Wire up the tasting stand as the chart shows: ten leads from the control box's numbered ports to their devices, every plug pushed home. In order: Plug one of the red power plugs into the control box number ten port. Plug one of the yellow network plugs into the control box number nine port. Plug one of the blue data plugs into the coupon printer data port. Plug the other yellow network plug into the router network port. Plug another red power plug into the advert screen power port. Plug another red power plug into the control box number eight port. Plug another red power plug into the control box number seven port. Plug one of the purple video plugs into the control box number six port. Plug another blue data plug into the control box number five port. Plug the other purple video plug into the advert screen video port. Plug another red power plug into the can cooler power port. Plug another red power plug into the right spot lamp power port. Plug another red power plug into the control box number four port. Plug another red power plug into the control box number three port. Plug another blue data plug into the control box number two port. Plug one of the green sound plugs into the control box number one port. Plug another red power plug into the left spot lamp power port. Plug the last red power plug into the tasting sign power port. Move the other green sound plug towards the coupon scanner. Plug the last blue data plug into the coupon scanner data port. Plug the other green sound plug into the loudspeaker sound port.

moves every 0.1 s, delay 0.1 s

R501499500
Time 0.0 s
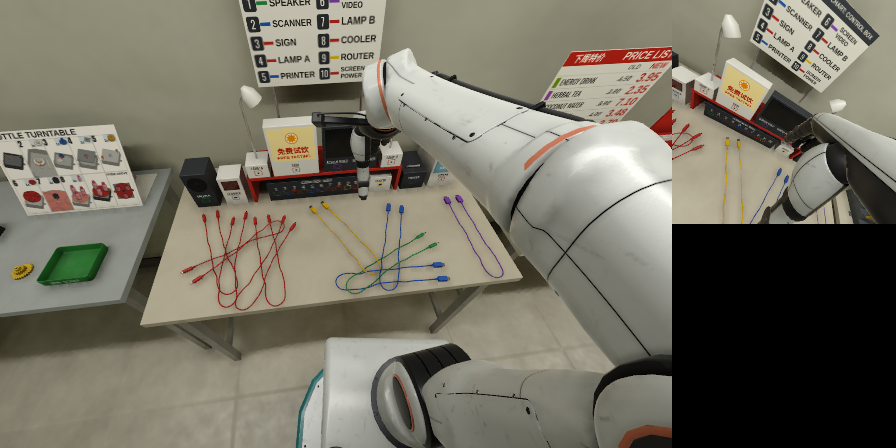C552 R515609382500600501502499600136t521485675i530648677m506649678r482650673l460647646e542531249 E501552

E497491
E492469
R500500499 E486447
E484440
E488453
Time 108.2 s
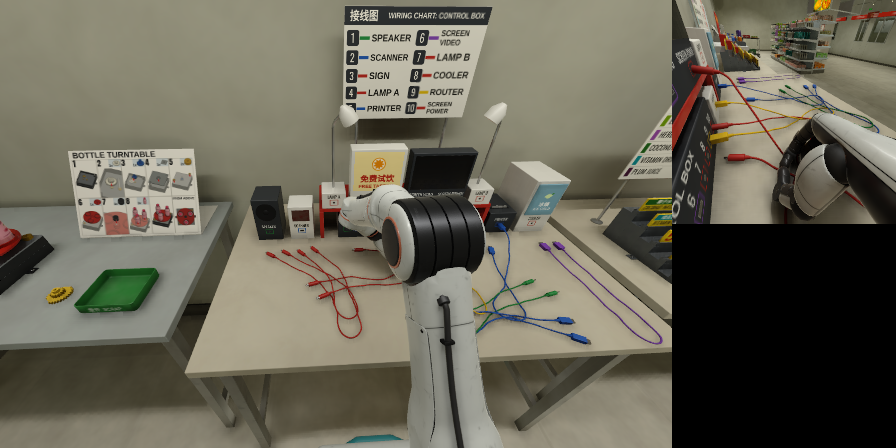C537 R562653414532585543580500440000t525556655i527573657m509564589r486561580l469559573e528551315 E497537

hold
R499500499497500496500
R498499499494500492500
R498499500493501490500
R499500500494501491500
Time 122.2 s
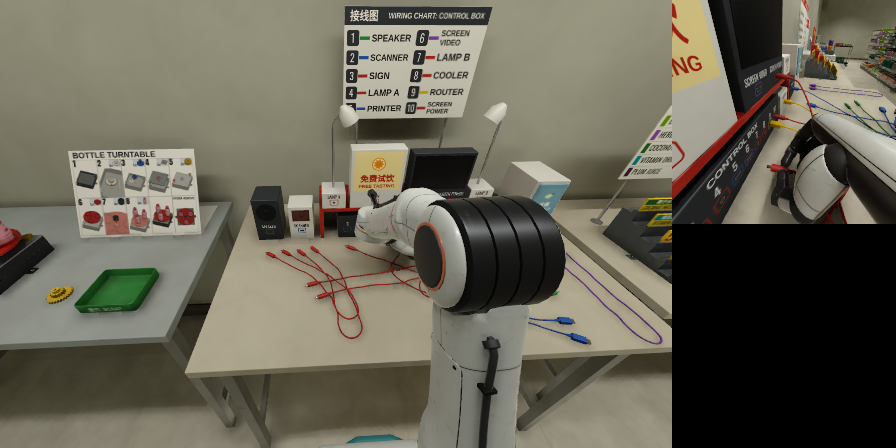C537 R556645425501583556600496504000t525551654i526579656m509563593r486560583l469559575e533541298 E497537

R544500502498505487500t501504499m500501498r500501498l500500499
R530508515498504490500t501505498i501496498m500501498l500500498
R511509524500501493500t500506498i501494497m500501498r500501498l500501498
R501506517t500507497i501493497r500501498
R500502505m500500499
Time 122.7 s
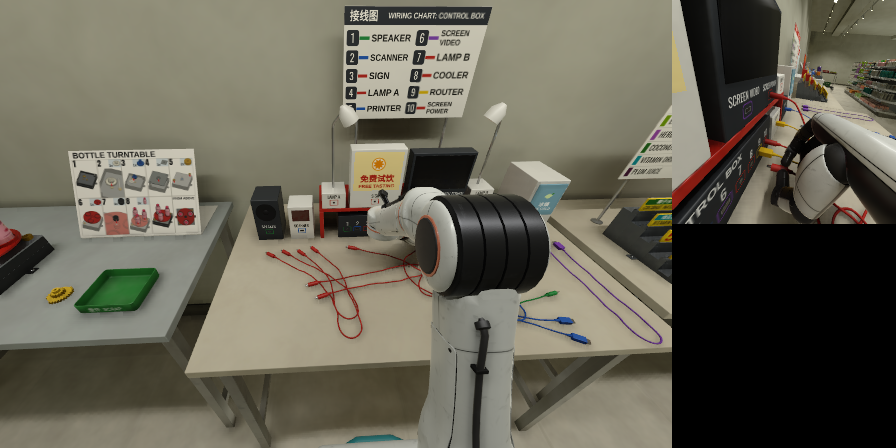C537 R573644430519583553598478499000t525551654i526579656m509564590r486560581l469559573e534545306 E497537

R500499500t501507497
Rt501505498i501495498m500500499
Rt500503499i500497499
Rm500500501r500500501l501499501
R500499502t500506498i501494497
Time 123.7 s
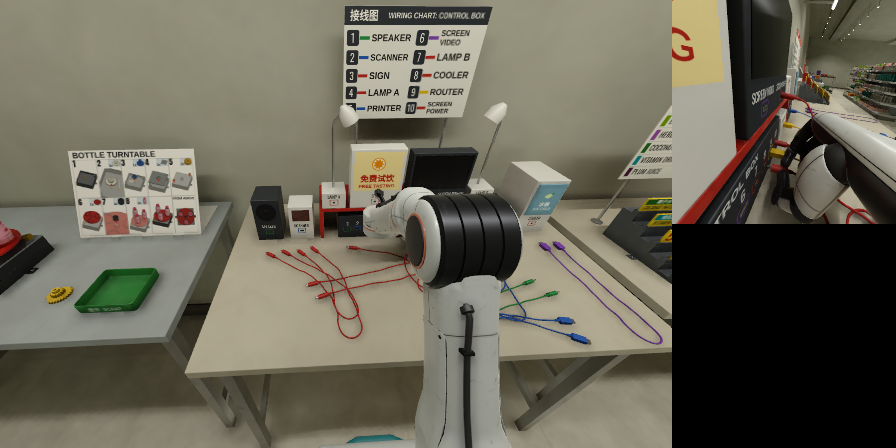C537 R573645435521581554597476497000t524551655i526578657m509564590r485561580l469559573e533548311 E497537

R500499503
R500499504
R500499503
R500499502t501508497i501492496
Rt502510496i502491495
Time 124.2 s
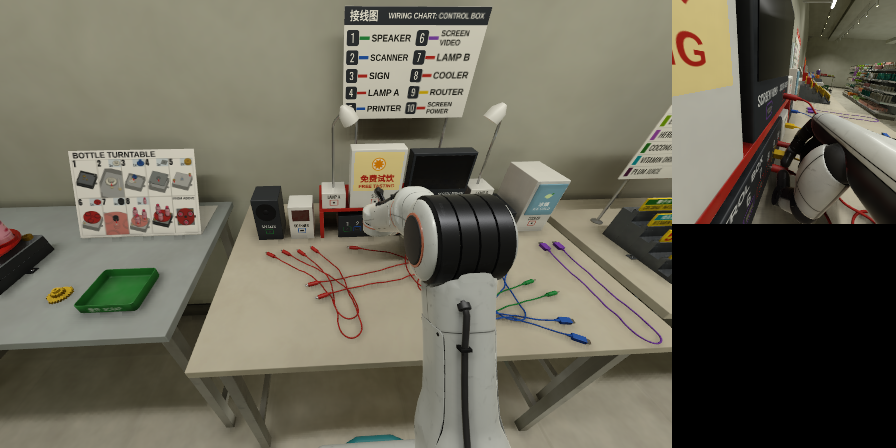C537 R573645437521581554597477497000t524551655i526578657m509564589r486561580l469559572e533549312 E497537

Rt502511495i502490494
Rt502512495i502488494
R500499502t503519491i504483490m500500501l501500501
R500498504500499500500t504523487i505478486
R499497506t504524487l501500500
R499496508500499500500i505477485m500500499
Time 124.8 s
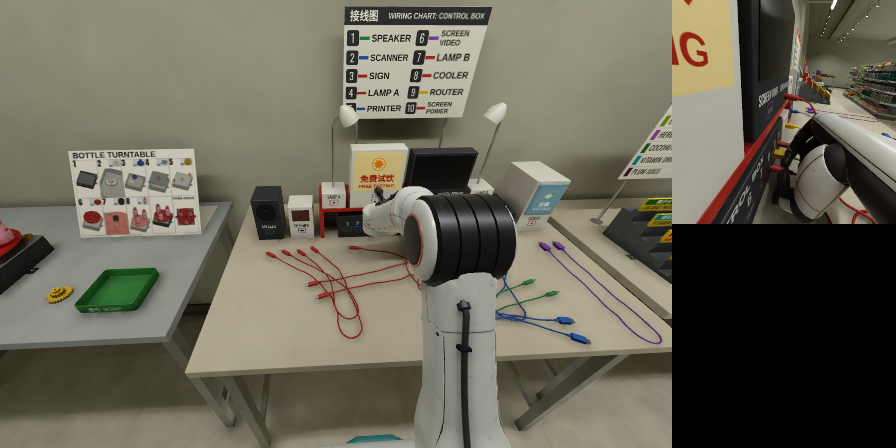C537 R573645437521581555597476497000t523552655i526578657m509564590r486561580l469559573e533549312 E497537

R499496510
R499497511500499500500
R499498510
hold
hold
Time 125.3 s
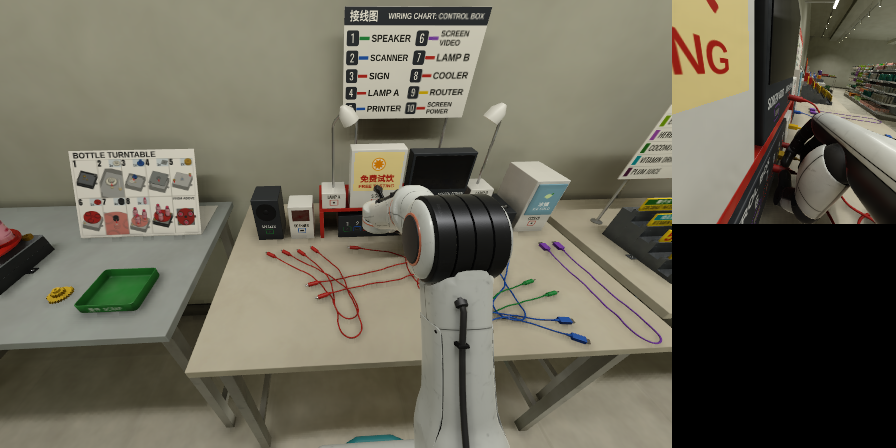C537 R573644439521581554597476498000t521552654i526578657m509564589r486561580l469559572e533550314 E497537

R500498507
hold
hold
hold
hold
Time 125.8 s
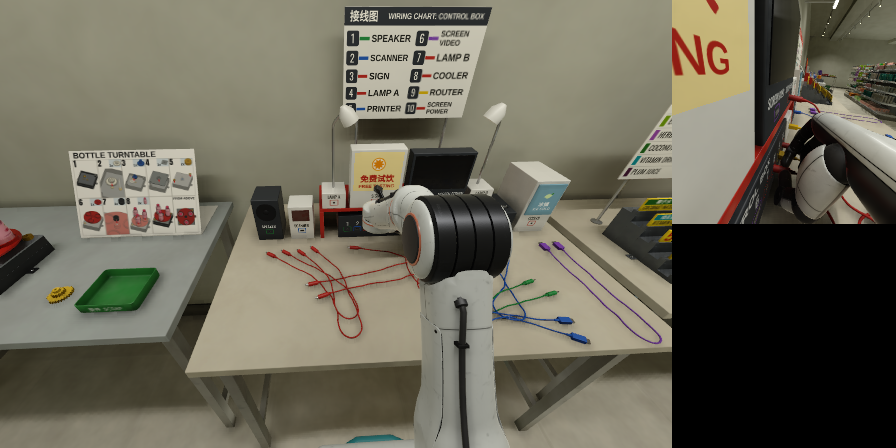C537 R573644440521581554597477498000t521552654i526578657m509564589r486561580l469559572e533550314 E497537

R500498503t504516493i503484491
R500499499500500500500t501504498i501496498
R500499498500501500500t500499500i500501500
Rt500498500i500502500
Rt500498500i500502500
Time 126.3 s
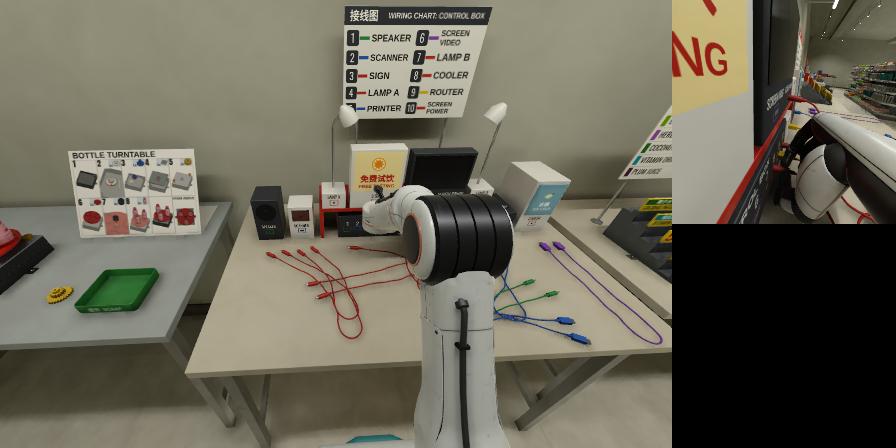C537 R573644439521581554597476497000t521552654i526579657m509564589r486561580l469559572e533549313 E497537

Rt500497500i500502500
Rt501493500i499509500m500499504r500499502l500499502
Rt502493500i499510499m500498509r500497508l501496504
Rt502497500i499506499m500497511r500498505l501497507
Rt502500500m500499510r500496506l501499504
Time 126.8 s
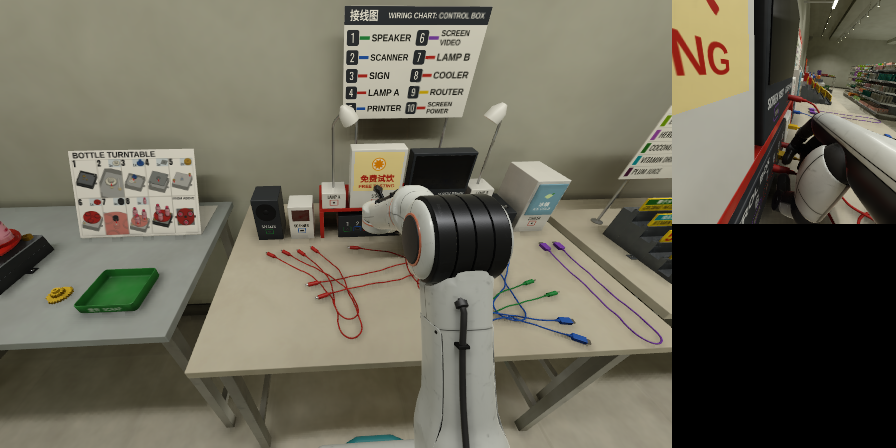C537 R573644439521581554597476497009t522545654i525587657m509562593r486560583l469557574e533549313 E497537

R500499498t501500500i499502500m500501507r500497505l501500503
R500494494t501498500i499504500m500500503l501500502
R500488488500499501500m500501503r500500503l500500502
R502485483499497507500i500501500r500501502l500500502
R505487479498496513500i500499500r500501502l500500502
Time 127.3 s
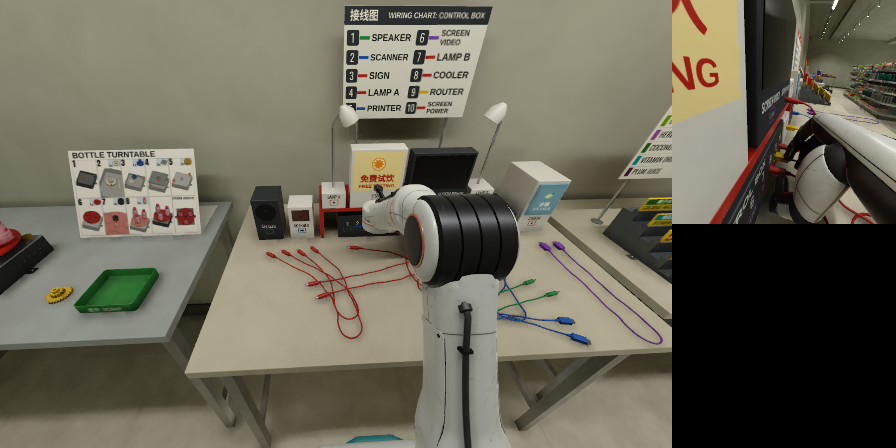C537 R572642436521581554597477498013t524543654i524592656m509561604r486556591l470556580e533547310 E497537

R506488478498495516500r500501502l501500502
R504487478499495515500l501500503
R496482477501493509500r500500501
R484480476502489501500
R470487479502482497500
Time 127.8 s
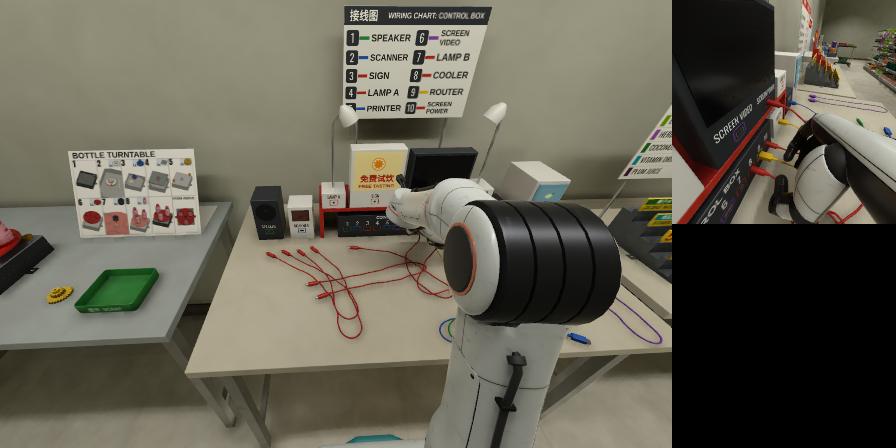C537 R572635425496584554600499508013t524542654i524592656m509562605r486557593l470556584e537539292 E497537

R460498483501475496500
R455503483501472497500
R452502481501471497500
R451501478501472498500
R450501475502472498500
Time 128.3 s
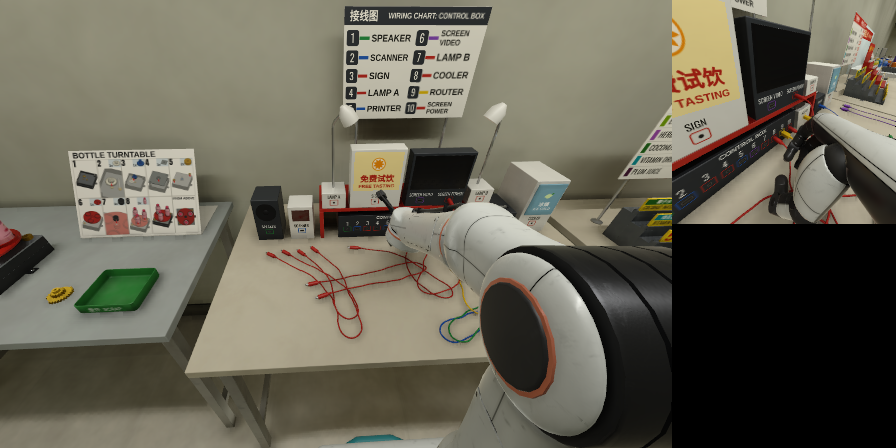C537 R550633415479584550586491550013t524542654i524592656m509562605r486557594l470556585e536535273 E497537

R449501472502471499500
R449502469501471499500
R450502467501471499500
R451505465500471500500
R452509463499471500500
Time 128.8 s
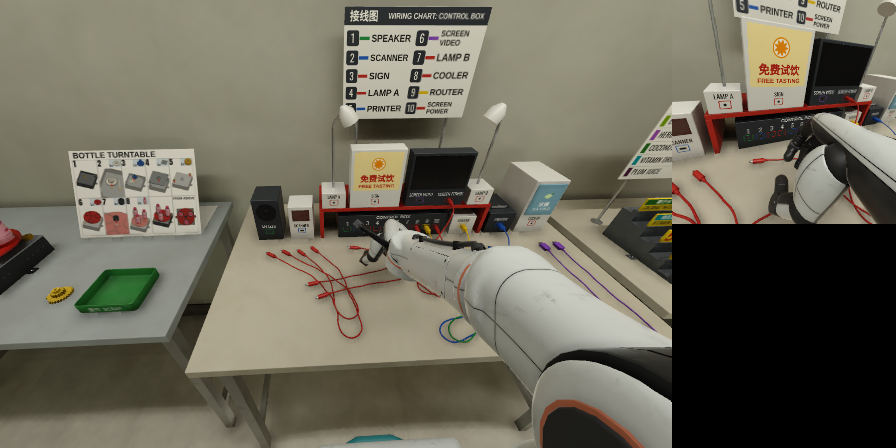C537 R521634398460584536549486586013t524542654i524592656m509562605r486557594l470556585e536535256 E497537

R454512461497472500500
R457515461496472500500
R462521463494473500500
R473527474491479501500
R484529486490485502500
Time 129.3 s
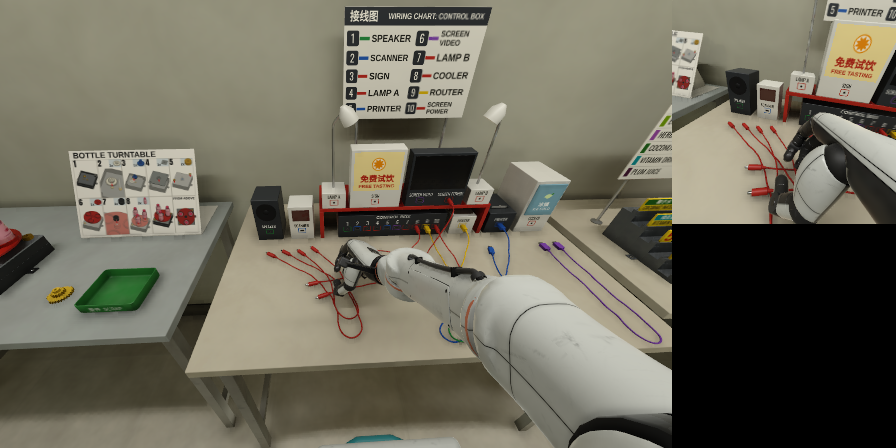C537 R498640378451587512505489599013t524542654i524592656m509562605r486557594l470556585e537535253 E497537

R494519495
R499506499498498501500
hold
hold
hold
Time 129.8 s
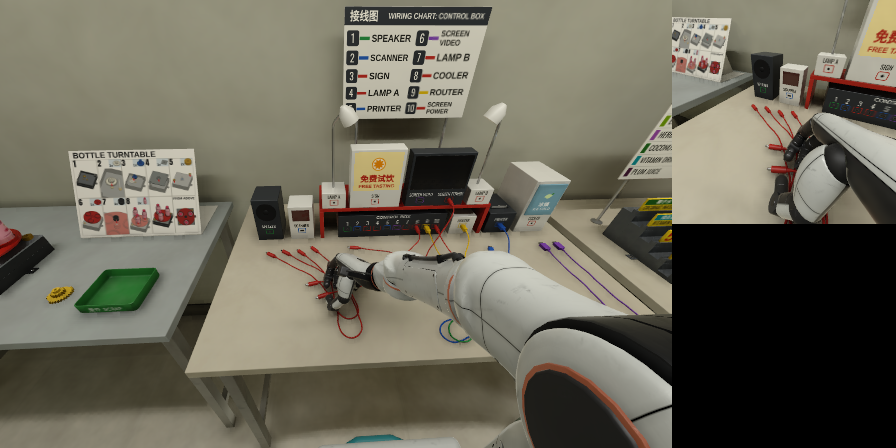C537 R492650371450586494487499599013t524542654i524592656m509562605r486557594l470556585e536534262 E497537

hold
R501500501
R501501502
hold
hold
R500499499
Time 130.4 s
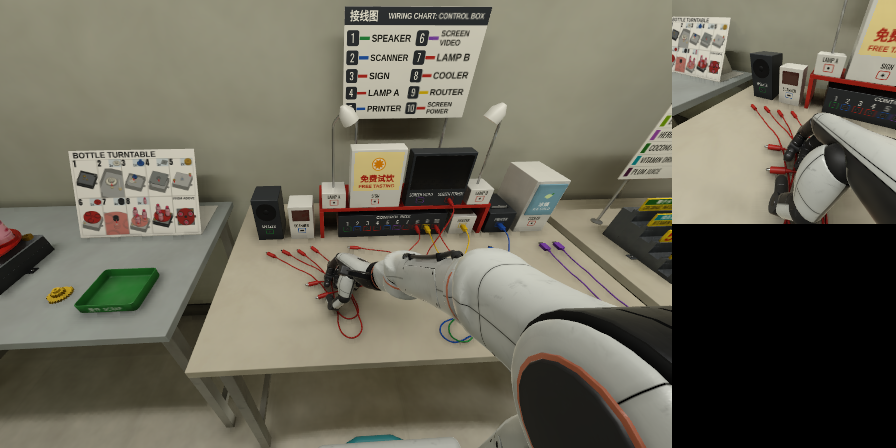C537 R492650372450586494487499599013t524542654i524592656m509562605r486557594l470556585e536534263 E497537

hold
R499500500
R498501500
R497502500
R496502500
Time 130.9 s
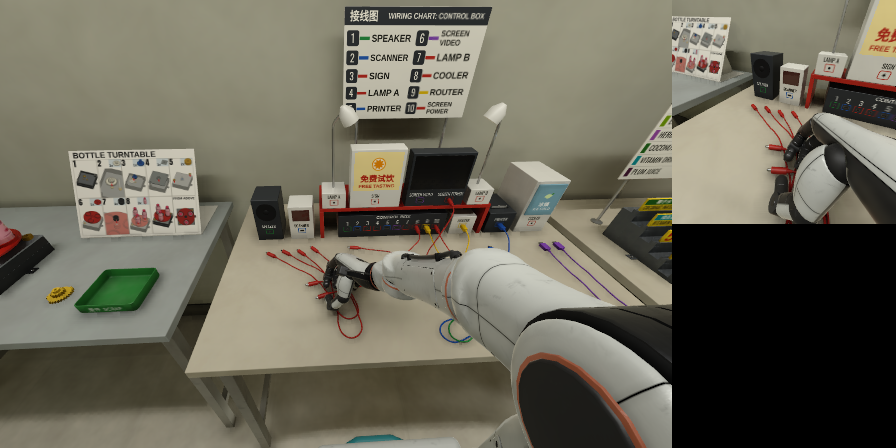C537 R491651372450586494487499599013t524542654i524592656m509562605r486557594l470556585e536534263 E497537

R497502500
R499502498
R501503497
R501502497
R501503497
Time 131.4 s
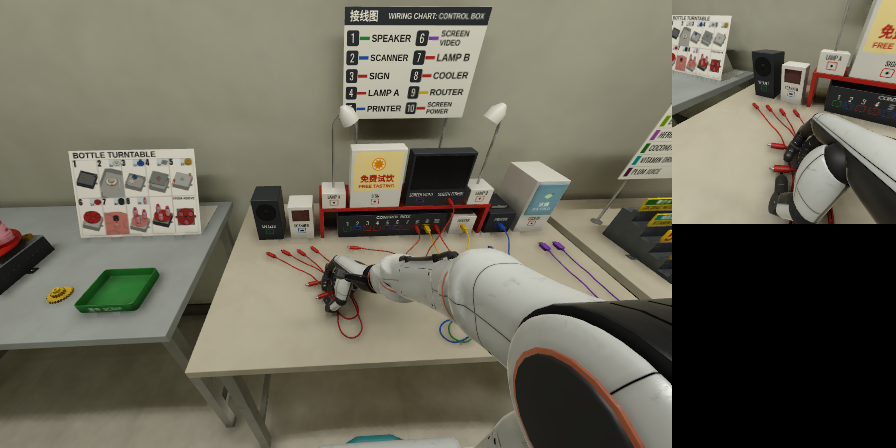C537 R490652371450586494487499599013t524542654i524592656m509562605r486557594l470556585e536534264 E497537

R501503498
R501504499
R502504501
R502503501
R501502501
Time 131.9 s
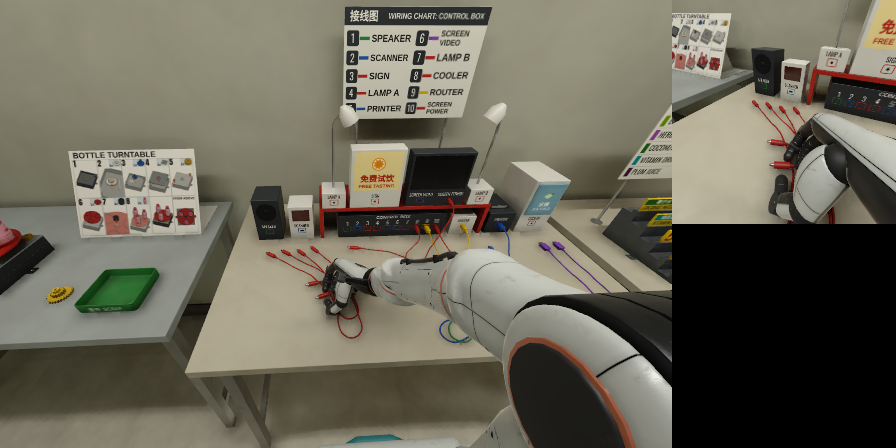C537 R491654371450586494487499599013t524542654i524591656m509562605r486557594l470556585e536534265 E497537

R501503500
R500499500
R500499499
hold
hold
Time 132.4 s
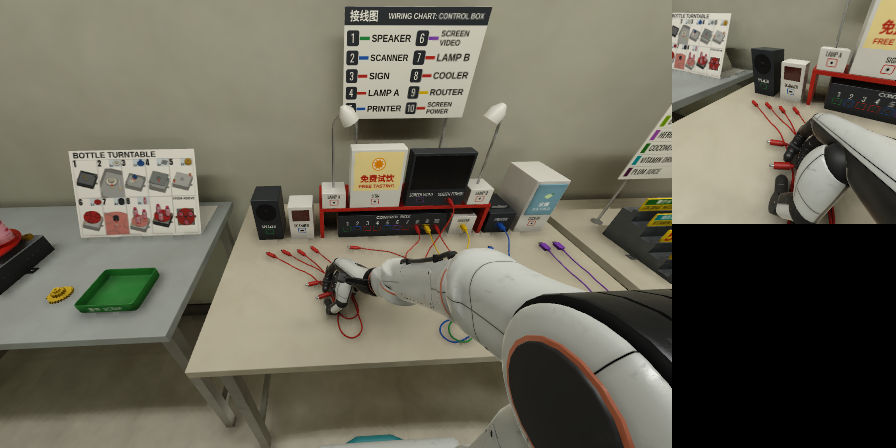C537 R491654371450586494487499599013t524542654i524591656m509562605r486557594l470556585e536534266 E497537

R501500500
hold
Rr500501501
hold
Ri500500501
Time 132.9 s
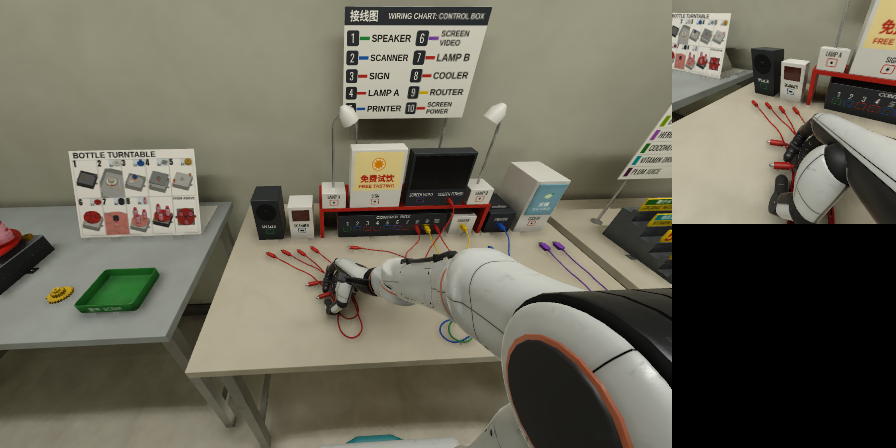C537 R491654371450586494487499599013t524542654i525591656m509562605r486557594l470556585e536534266 E497537

hold
hold
hold
R501501500i500499500
R502501500t500504500i500495500
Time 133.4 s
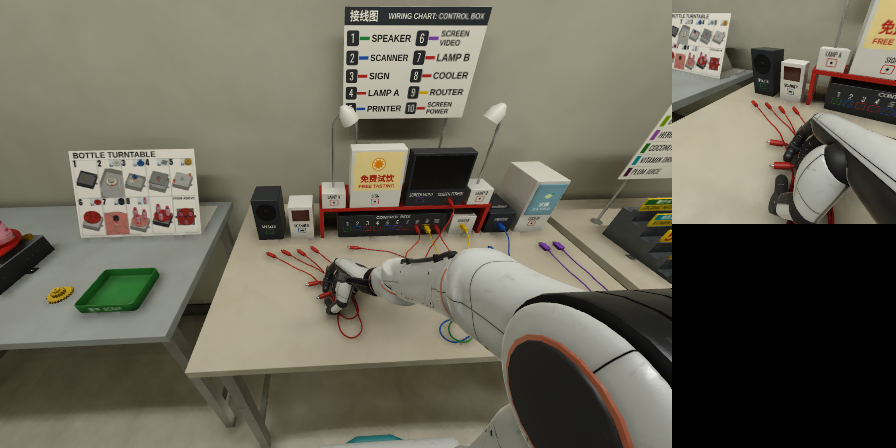C537 R491654371450586494487499599013t524542654i525591657m509562605r486557594l470556585e536534266 E497537

hold
R501501499499500500500t500504500i500495500
R501501499t500503500i500495500
Ri500495500
Rt500503500i501495500
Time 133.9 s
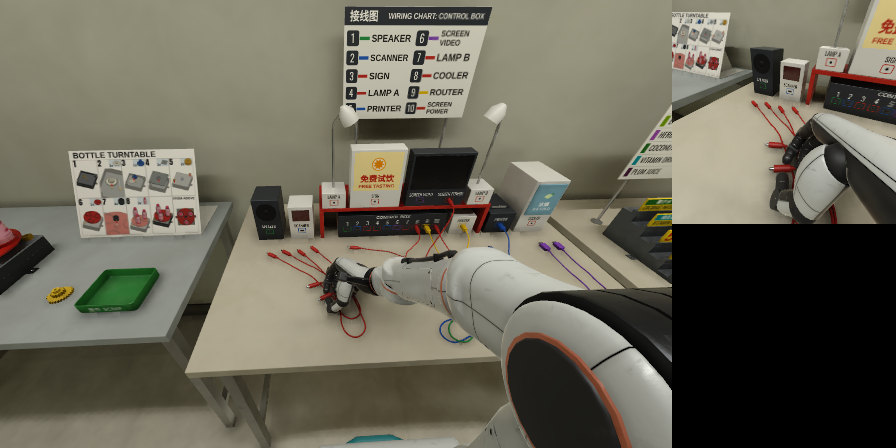C537 R492654371450586494487500599005t524547654i525585657m509562605r486557594l470556585e536534266 E497537

Rt500503500i500495500
Rt500503500i500495500
Rt500504500i500495500
Rt500501499i500497499m499500500r500500499
Rt501505498i501494497m500500496r500500496l500500497
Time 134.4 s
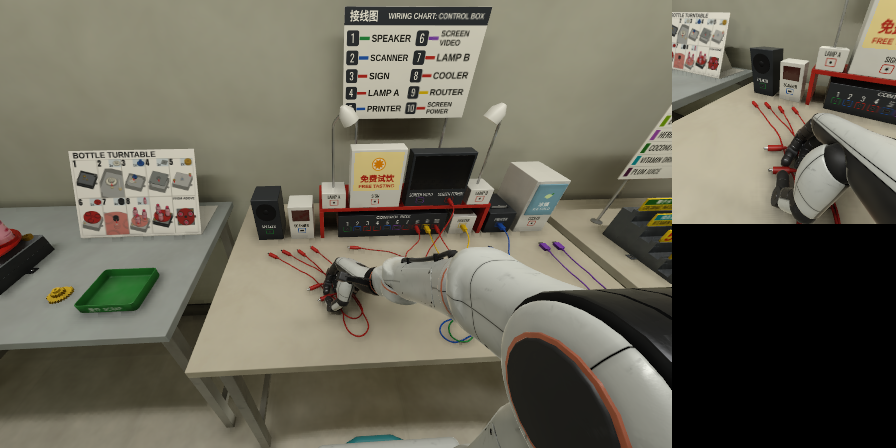C537 R492654371450586494487500599000t524550655i526580657m509562605r486558594l470556585e536534266 E497537

Rt501508497i502492496m500499495l501500496
Rt501508497r500500496
Ri501493497m500500495r500500496l501501496
Rm500500495r500500496
Rr500500496l501501497
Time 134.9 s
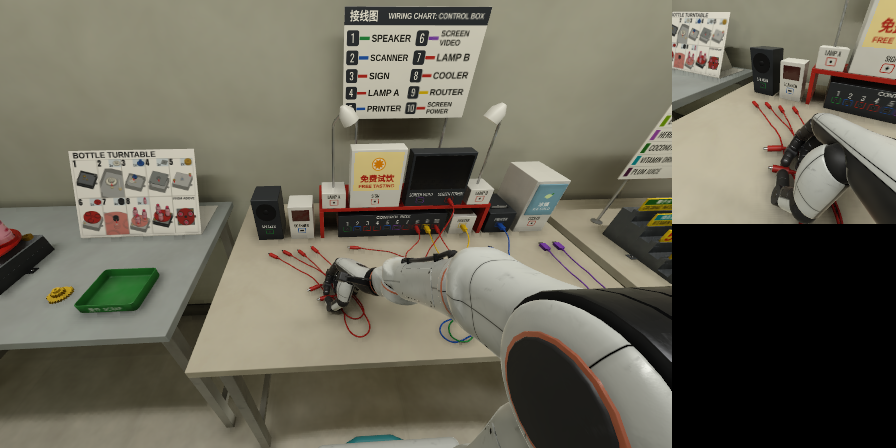C537 R492655371450586493487500599000t525551655i527578656m509561600r486557589l470556580e536534266 E497537

Rm500500496r500501496l500501497
Rm500500496r500501496l500501497
hold
Rm500501496r499501496l500501497
hold
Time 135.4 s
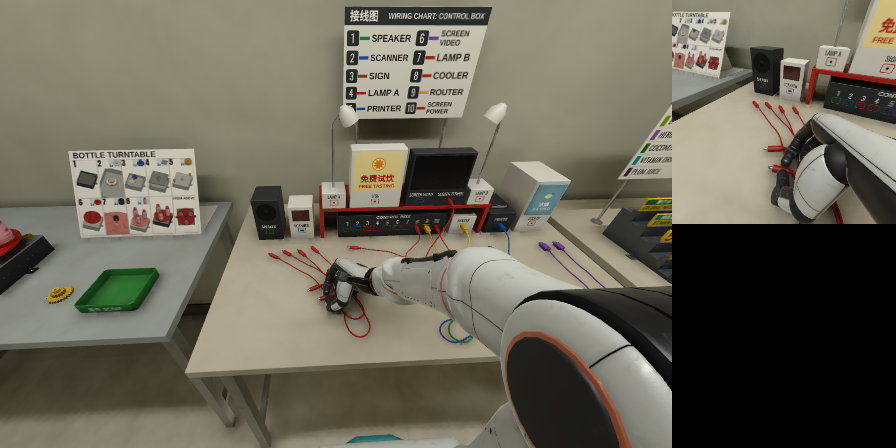C537 R492654371450586493487500599000t525551655i526578656m509561593r486558583l470558575e536534266 E497537

hold
Rm500502499r500502499l500501499
hold
hold
hold
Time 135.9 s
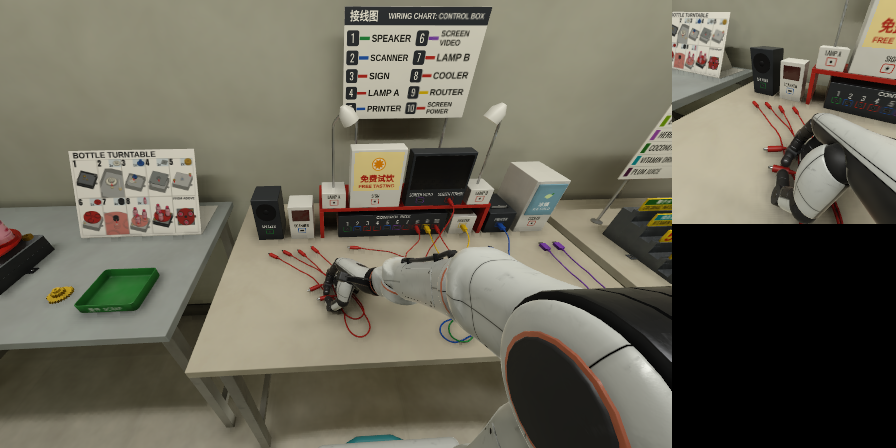C537 R492654371450586493487500599000t525551655i526578656m509564589r486560580l469560572e536534266 E497537

hold
hold
hold
hold
hold
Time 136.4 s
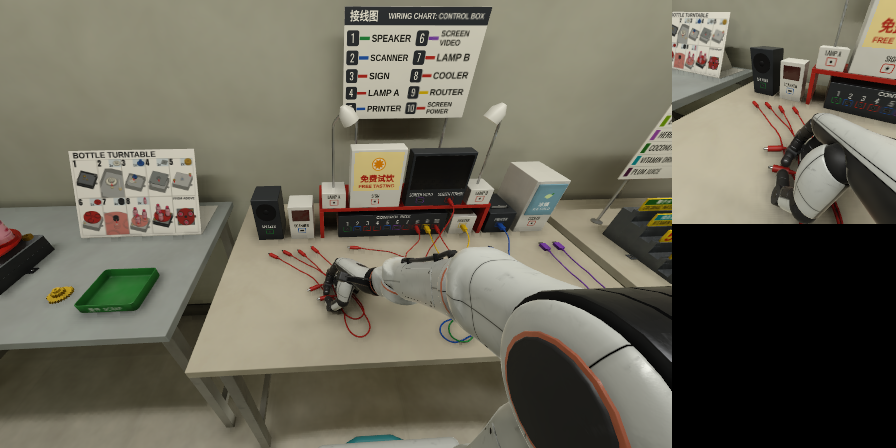C537 R492654371450586493487500599000t525551655i526578656m509564589r486560580l469560572e536534266 E497537

hold
hold
hold
hold
hold
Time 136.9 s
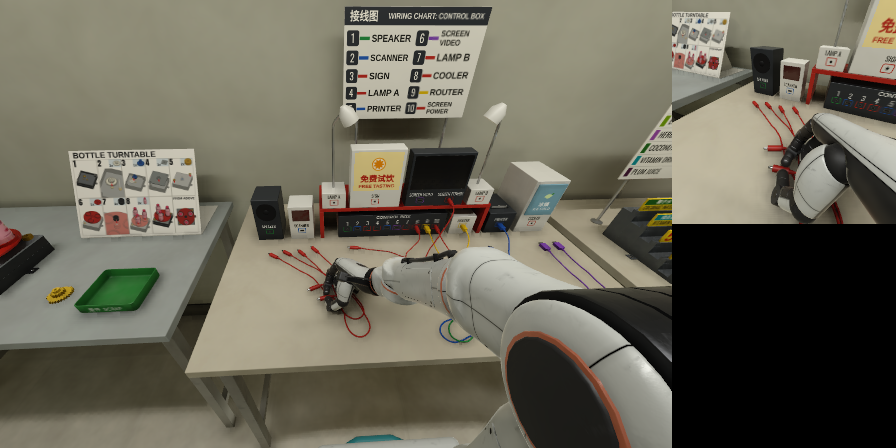C537 R492654371450586493487500599000t525551655i526578656m509564589r486560580l469560572e536534266 E497537

hold
hold
hold
hold
hold
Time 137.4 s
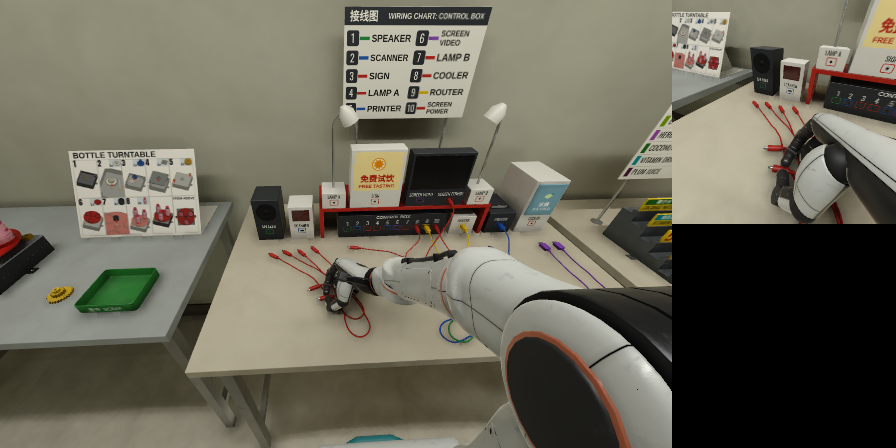C537 R492654371450586493487500599000t525551655i526578656m509564589r486560580l469560572e536534266 E497537

hold
hold
hold
hold
hold
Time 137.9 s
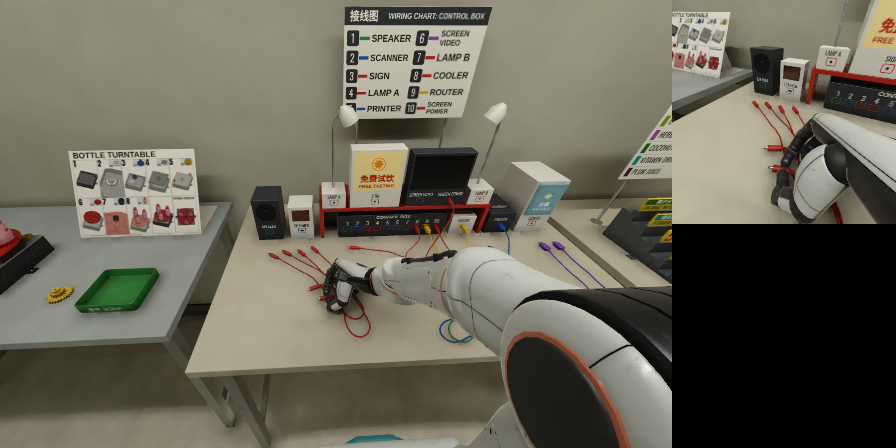C537 R492654371450586493487500599000t525551655i526578656m509564589r486560580l469560572e536534266 E497537

hold
hold
hold
hold
hold
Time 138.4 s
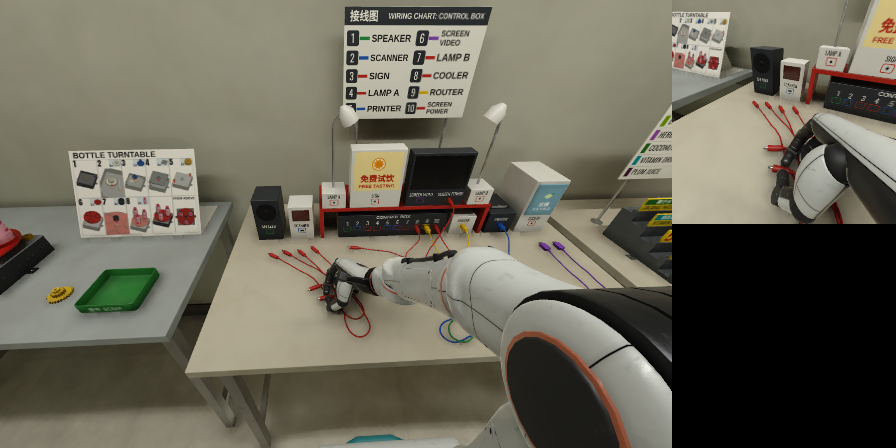C537 R492654371450586493487500599000t525551655i526578656m509564589r486560580l469560572e536534266 E497537

hold
R501487500504501500500
R503473502507503500500
R510464511509510499500
R519466521508517498500
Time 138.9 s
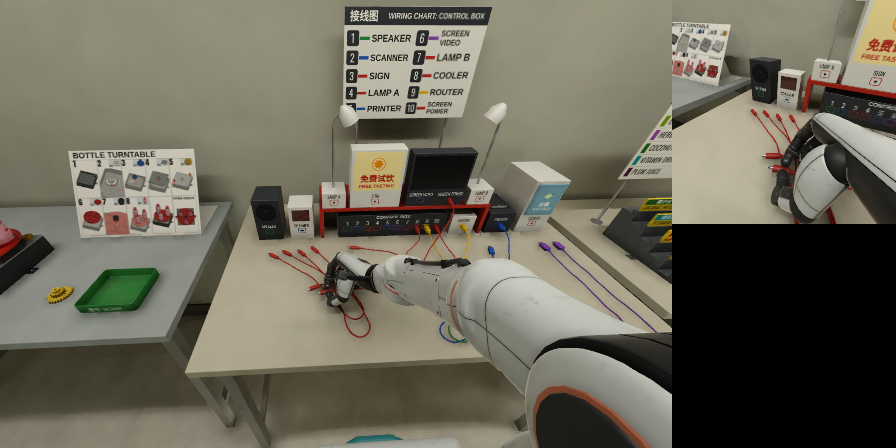C537 R493647372450587501491493599000t525551655i526578656m509564589r486560580l469560572e536534260 E497537

R527471528506521499500
R533479532504523499500
R537486534503524499500
R539491533502524499500
R540494531501524499500
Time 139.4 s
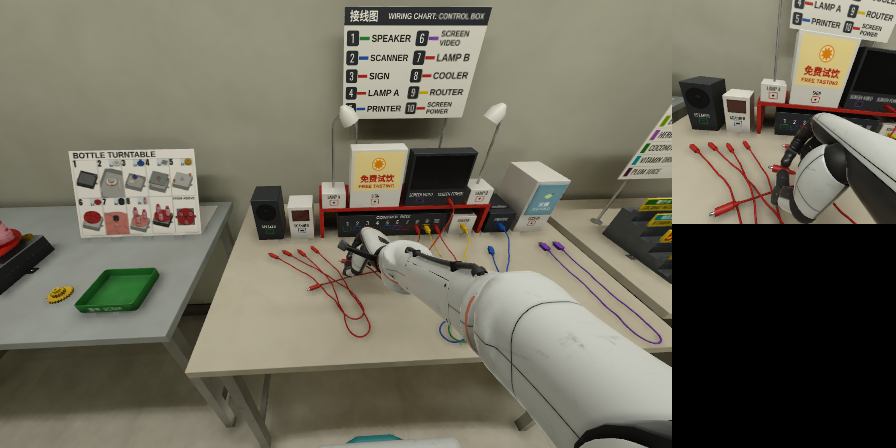C537 R509635390457586529530484594000t525551655i526578656m509564589r486560580l469560572e537535251 E497537

R540496530501525499500
R540497529501525499500
R541498528501526499500
R541500526501526498500
R540502524501525498500
